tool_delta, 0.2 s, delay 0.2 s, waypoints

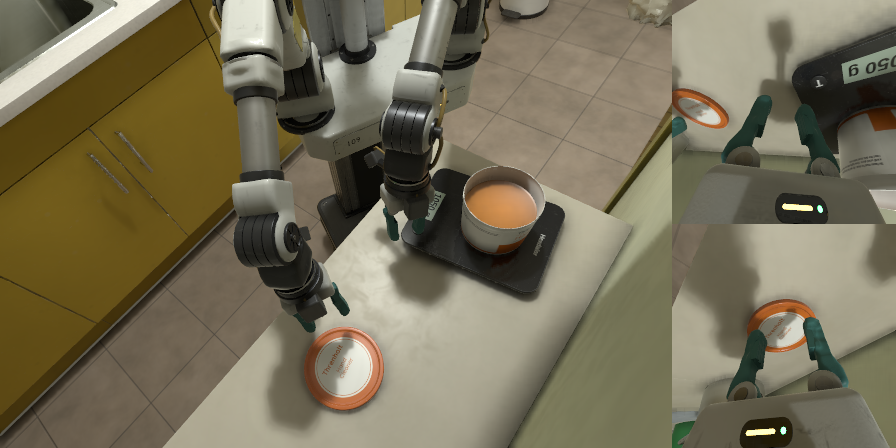R -108 597 210, 20 97 -16, 92 -13 37, 42. L 28 599 354, -5 97 -23, 95 12 30, 27. Camera 674, -13 84 52, 99 15 0

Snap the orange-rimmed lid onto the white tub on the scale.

R464466507497494500500 L420438527514479506500
